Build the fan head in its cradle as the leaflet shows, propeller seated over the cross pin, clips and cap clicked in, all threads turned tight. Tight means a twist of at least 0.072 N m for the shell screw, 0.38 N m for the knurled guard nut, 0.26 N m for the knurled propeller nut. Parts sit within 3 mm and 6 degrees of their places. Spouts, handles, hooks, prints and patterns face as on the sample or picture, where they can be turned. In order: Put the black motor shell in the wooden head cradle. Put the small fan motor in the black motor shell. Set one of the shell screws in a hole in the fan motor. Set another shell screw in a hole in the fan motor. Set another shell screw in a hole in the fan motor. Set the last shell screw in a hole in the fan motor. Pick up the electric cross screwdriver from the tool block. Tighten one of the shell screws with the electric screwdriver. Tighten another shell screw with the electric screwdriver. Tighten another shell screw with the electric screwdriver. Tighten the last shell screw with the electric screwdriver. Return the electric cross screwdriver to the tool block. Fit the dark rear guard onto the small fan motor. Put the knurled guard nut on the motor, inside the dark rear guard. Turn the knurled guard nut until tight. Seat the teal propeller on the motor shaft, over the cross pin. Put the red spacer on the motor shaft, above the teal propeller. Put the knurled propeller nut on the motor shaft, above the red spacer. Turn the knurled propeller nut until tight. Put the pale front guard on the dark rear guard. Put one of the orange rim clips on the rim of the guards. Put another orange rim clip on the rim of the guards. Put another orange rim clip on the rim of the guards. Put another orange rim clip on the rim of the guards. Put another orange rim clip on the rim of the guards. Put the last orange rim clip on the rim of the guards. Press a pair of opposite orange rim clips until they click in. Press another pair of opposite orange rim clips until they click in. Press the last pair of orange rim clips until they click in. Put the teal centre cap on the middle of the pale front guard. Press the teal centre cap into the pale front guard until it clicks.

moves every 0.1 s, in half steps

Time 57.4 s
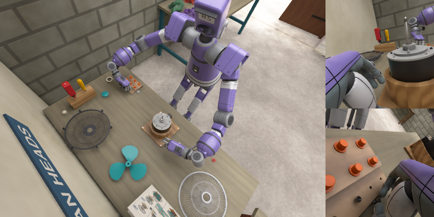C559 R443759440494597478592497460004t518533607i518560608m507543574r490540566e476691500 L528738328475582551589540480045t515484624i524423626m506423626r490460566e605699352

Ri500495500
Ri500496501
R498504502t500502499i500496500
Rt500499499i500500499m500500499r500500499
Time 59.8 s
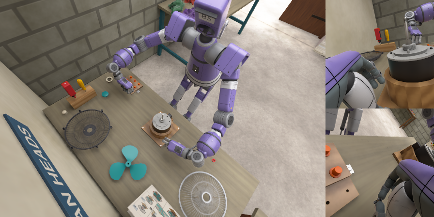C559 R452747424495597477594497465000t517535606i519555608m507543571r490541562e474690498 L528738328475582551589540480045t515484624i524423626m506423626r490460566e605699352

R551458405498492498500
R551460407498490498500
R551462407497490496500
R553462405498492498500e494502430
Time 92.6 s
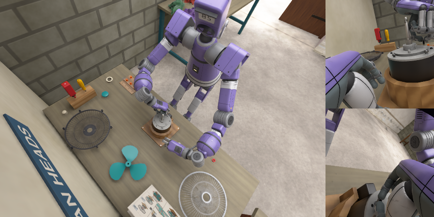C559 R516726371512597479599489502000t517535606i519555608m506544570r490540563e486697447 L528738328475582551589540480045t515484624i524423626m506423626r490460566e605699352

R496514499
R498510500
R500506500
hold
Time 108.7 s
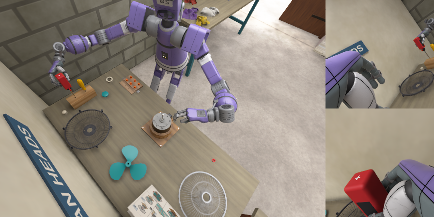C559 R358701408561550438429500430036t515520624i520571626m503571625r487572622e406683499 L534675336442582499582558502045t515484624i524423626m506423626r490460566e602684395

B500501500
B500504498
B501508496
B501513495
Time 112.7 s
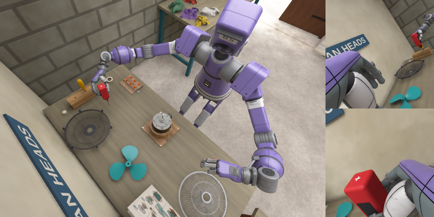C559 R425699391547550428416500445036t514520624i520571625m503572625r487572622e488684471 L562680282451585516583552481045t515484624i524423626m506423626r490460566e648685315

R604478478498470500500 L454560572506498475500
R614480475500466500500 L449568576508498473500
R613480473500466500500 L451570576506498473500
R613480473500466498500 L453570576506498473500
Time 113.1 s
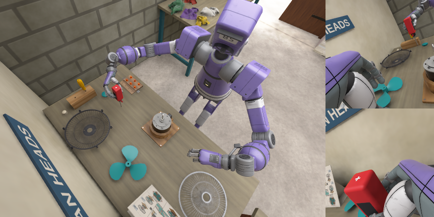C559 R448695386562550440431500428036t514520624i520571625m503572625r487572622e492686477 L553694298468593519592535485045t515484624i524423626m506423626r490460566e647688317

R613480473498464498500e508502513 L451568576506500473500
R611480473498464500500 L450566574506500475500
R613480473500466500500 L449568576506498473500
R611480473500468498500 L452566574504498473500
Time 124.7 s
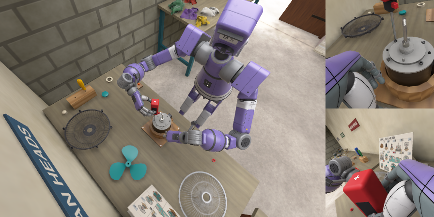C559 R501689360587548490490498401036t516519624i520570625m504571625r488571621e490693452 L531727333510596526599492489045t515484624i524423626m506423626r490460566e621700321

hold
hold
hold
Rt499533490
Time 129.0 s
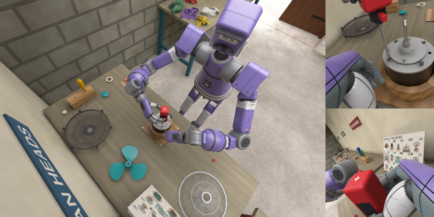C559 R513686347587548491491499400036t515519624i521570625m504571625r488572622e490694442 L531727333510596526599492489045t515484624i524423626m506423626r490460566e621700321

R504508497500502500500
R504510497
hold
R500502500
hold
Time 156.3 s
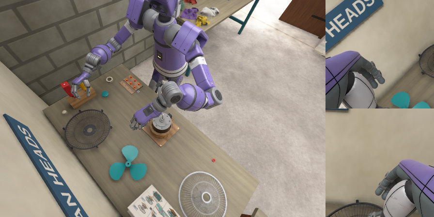C559 R395699383511578438422468446034t515522625i521571626m504571626r487572621e426696494 L486665324487599492585515550045t515484624i524423626m506423626r490460566e573660360

R602538454516514528500
R601542457517516530500
R593556458519516530500e568528441
R585572461521518529500e557514445
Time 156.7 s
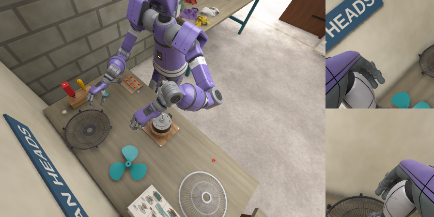C559 R417709373486585449424458450034t515522625i521572626m504571626r487572621e442704481 L486665324487599492585515550045t515484624i524423626m506423626r490460566e573660360

R564586466520520527500e555510449
R550598470520520527500e565510448
R535608475522522525500e563506446
R521604479522522523500e544492443
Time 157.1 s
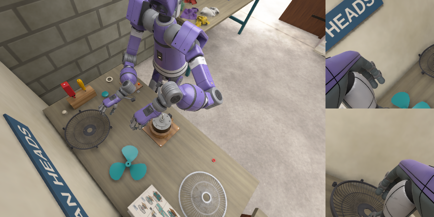C559 R427725368466586463426451454034t515522625i521572626m504571626r487572621e454706470 L486665324487599492585515550045t515484624i524423626m506423626r490460566e573660360

R508588487517518518500e521482448
R499566494510512513500e504480459
R496536499505506507500
hold
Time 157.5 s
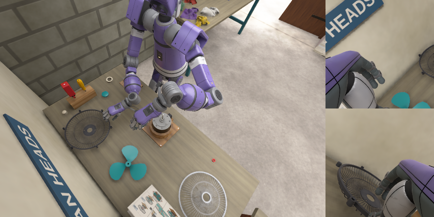C559 R428742366452584477427447457034t515522625i521572626m504571626r487572621e457703462 L486665324487599492585515550045t515484624i524423626m506423626r490460566e573660360

R500502500
hold
hold
R493516497e493494491
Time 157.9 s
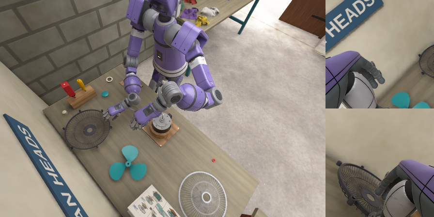C559 R428742366452585477427447457034t515522625i521572626m504571626r487572621e457703462 L486665324487599492585515550045t515484624i524423626m506423626r490460566e573660360

R487534496e487488484
R485542494e487484478
R487540494e491484477
R489532496e495486479
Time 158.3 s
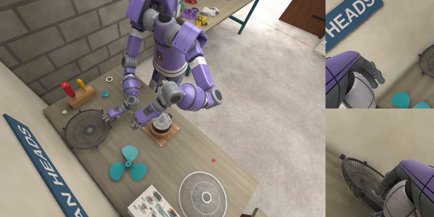C559 R426749365452584477427447457034t515522625i521572626m504571626r487572621e455700458 L486665324487599492585515550045t515484624i524423626m506423626r490460566e573660360

R493524497e498490484
R495512497
hold
hold
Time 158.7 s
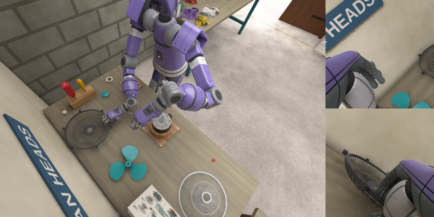C559 R424753364452585477427447457034t515522625i521572626m504571626r487572621e455698456 L486665324487599492585515550045t515484624i524423626m506423626r490460566e573660360

Rt500505500i500496500m500496500r500498500
Rt500507500i500493500m500494500r500496500
Rm500494500r500496500
Rt499506500i500493500m500494500r500496500
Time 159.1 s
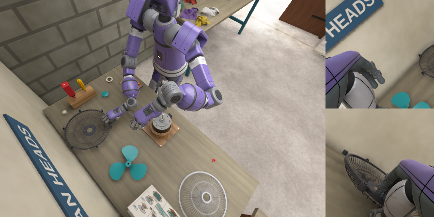C559 R424753364452585477427447457022t516529625i521565626m504565626r487568621e455698456 L486665324487599492585515550045t515484624i524423626m506423626r490460566e573660360

Rt499505500i500493500m500494500r500496500
Rt500505500i500493500m500494500r500496500
Rt500506499i500493499m500494499r500496500
Rt500506499i500493499m500494499r500496500
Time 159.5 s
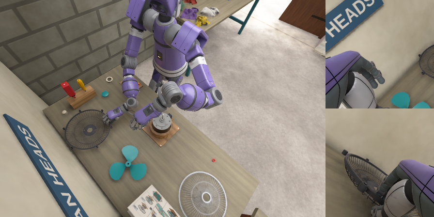C559 R424753364452585477427447457007t515535624i521557626m504558625r487563621e454698456 L486665324487599492585515550045t515484624i524423626m506423626r490460566e573660360

Rt500505500i500493500m500494500r500496500
Rm500495500r500496500
Rt500500499i500498499m499500500r500495500
Rt502517493i499490495m500497498r500490500
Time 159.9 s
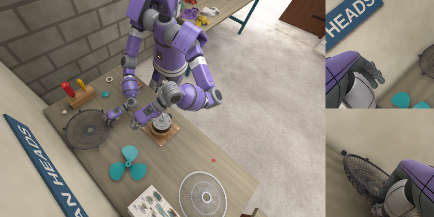C559 R424753364452585477427447457002t515536625i521553626m504553625r487557621e455698456 L486665324487599492585515550045t515484624i524423626m506423626r490460566e573660360

Rt504533483i499481490m501493495r500490500
Rt506542474i498475485m501489493
Rt506538477i499474485m501490494
R502492500497502509500i499473485r502493497e497498496
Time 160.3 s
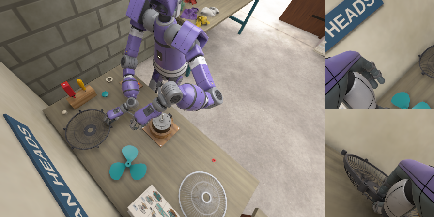C559 R424753364451584477427446457000t516541623i521554626m504552624r487550622e455698456 L486665324487599492585515550045t515484624i524423626m506423626r490460566e573660360

R502482502494502517500e493494493
R504474501493500521500e491490491
R502470500493500523500e493488491
R502474500493500521500e499492492
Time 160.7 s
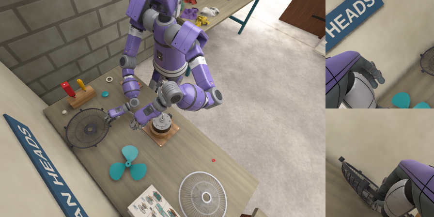C559 R424747364439574473437434460000t517542622i521554626m505552624r488548621e453697454 L486665324487599492585516550045t515484624i524423626m506423626r490460566e573660360

R502474502493500519500
R502466502494498515500t503535479r500495497
R502460502497494509500
R505444503501488504500
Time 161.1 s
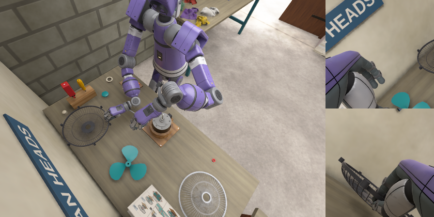C559 R425740364434568469443428461000t517542622i521554626m505552624r487548621e451697455 L486665324487599492585516550045t515484624i524423626m506423626r490460566e573660360

R505426505500480502500
R509410509500476500500
R514400512500472500500
R520396513498470500500
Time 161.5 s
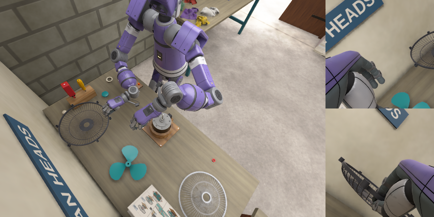C559 R427721366441569458451428451000t517542622i521554626m505552624r487548621e437695465 L486665324487599492585516550045t515484624i524423626m506423626r490460566e573660360

R518398513498472500500
R518396513498472500500e440466531
R516394514500472502500i497472484r501494497e439456527
R513396516500470502500e441452527
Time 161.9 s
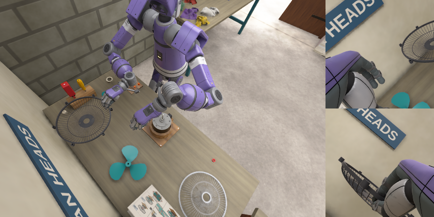C559 R431700368450568447462428442000t517542622i521554626m505552624r487548621e425688472 L486665324487599492585516550045t515484624i524423626m506423626r490460566e573660360

R508396515500472500500e445450526
R505396518498472500500e445446526
R504396516498472500500t502535480r502494497e447440526
R500404516500472500500
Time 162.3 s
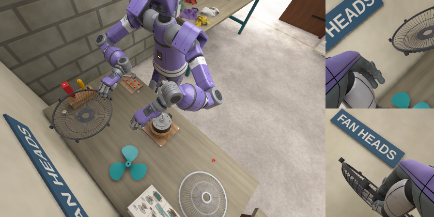C559 R433680371462568438474427436000t517542622i521554626m505552624r487548621e414678477 L486665324487599492585515550045t515484624i524423626m506423626r490460566e573660360

R500406514500474500500
R500428512500480500500
R499450508498486500500
R499474504
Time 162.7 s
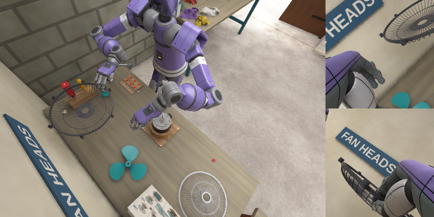C559 R433666373470568433483427433000t517542622i521554626m505552624r487548621e408668481 L486665324487599492585515550045t515484624i524423626m506423626r490460566e573660360

hold
hold
hold
hold
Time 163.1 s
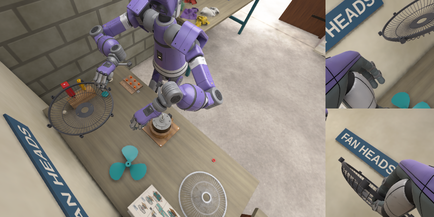C559 R433666373470568433483427434000t517542622i521554626m505552624r487548621e407667482 L486665324487599492585515550045t515484624i524423626m506423626r490460566e573660360

hold
hold
R498500498t501534480i497471484r502493496
hold
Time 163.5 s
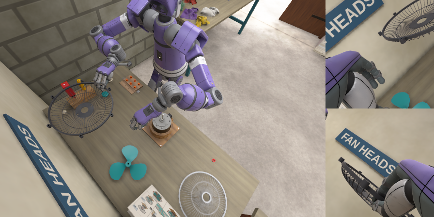C559 R433666373470568433483427434000t517542622i521554626m505552624r488548621e407667482 L486665324487599492585515550045t515484624i524423626m506423626r490460566e573660360

R500500500
Ri497471483r501494497
hold
R500500500 B499502500
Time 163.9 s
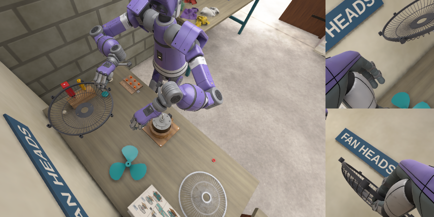C559 R433666373470568433483427434000t517542622i521554626m505551624r488548621e407667482 L486665324487599492585515550045t515484624i524423626m506423626r490460566e573660360

B498507500
B496512500
B495517500
B494521500
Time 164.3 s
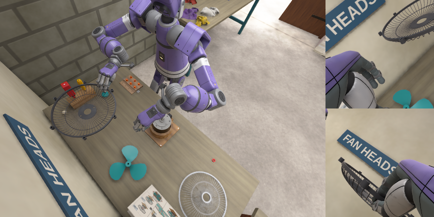C559 R436666371470568433483427434000t517542622i521554626m505551624r488548621e411667480 L490665322487599492585515550045t515484624i524423626m506423626r490460566e577660358

B493526500
B491529500
B490532501
B489535501
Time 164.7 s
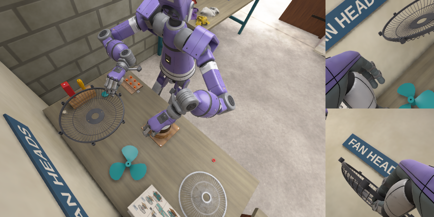C559 R449666365470568433483427434000t517542622i521554626m505551624r488548621e422667474 L502665316487599492585515550045t515484624i524423626m506423626r490460566e588660353

B489537500
Rt500534481 B488538500
B488539500
B488540501
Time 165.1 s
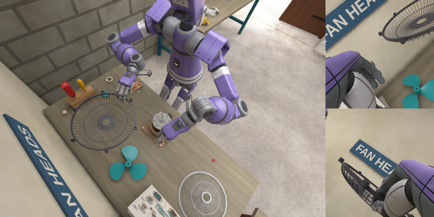C559 R463666357470568433483427434000t516542623i521554626m505551624r488548621e436667466 L517665308487599492585515550045t515484624i524423626m506423626r490460566e602660345

B488540500
B488539500
B489536500
B490534501
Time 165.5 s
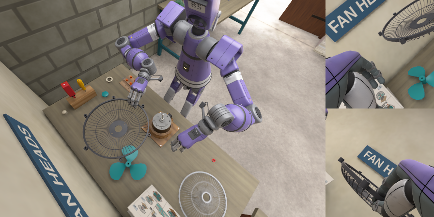C559 R478666349470568433483427434000t516542623i521554626m505551624r488548621e451667458 L532665300487599492585516550045t515484624i524423626m506423626r490460566e617660338

B490531500
B491528500
B492524500
B494520501
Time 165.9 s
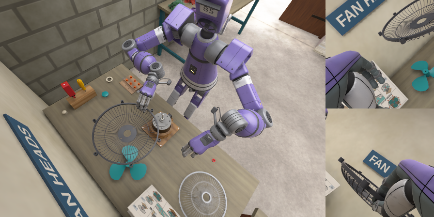C559 R489666344470568433483427434000t516542623i521554626m505551624r488548621e462667453 L542665295487599492585516550045t515484624i524423626m506423626r490460566e628660332

B496515500
B497511500
hold
hold
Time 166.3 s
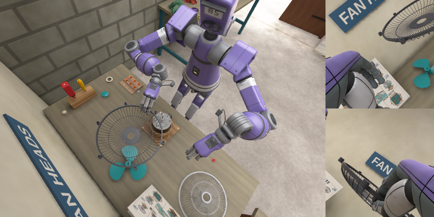C559 R492666342470568433483427433000t516542623i521554626m505551624r488548621e466667450 L546665293486599492585516550045t515484624i524423626m506423626r490460566e632660330

hold
hold
Rt500533482i497470483r501493496
hold
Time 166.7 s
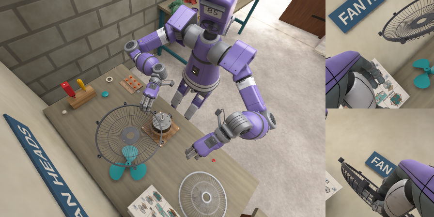C559 R492666342470568433483427434000t516541623i521554626m505551624r488548621e466667450 L545665293487599492585515550045t515484624i524423626m506423626r490460566e632660330

hold
hold
R499482506 L503512522505506493500
R498462512500498500500 L510526543508514485500
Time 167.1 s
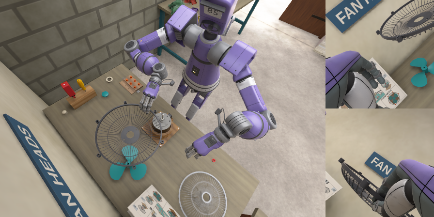C559 R492665342470568433483427434000t516541623i521553626m505551624r488548621e466667450 L545666295488599493586514549045t515484624i524423626m506423626r490460566e632660330

R495436519500488500500 L514540556511518480500
R491422524500478500500 L515546560511520478500
R488410528498468500500e468420557 L517552560511520476500
R486404530498462500500 L521556560510522474500
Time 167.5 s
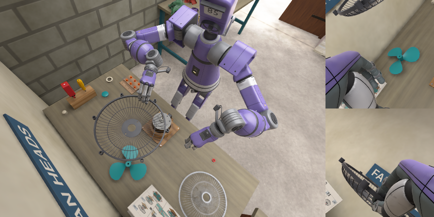C559 R490648347482568429494427432000t516541623i521553626m505551624r488548621e461655457 L550676308505600502593494536045t515484624i524423626m506423626r490460566e634660331

R489406532500462500500 L524556553510520474500
R489406532500462500500 L525554549509520476500
R489414532500466500500 L522546541507518481500
R489424534500468500500e504414556 L517536532506514485500
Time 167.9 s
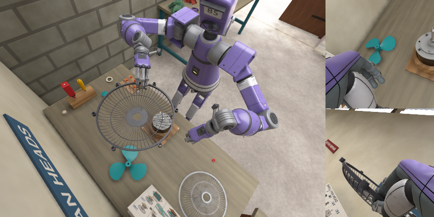C559 R489630354500568427512428432000t516541623i521553626m505551624r488548621e458638470 L555686318521598506595478522045t515484624i524423626m506423626r490460566e636662332

R488440540500470500500e509432557 L511526523502508488500
R485462551498472498500e510472555 L506514511501504494500
R486486557500474498500e507518547
R488516558500470500500e504552542
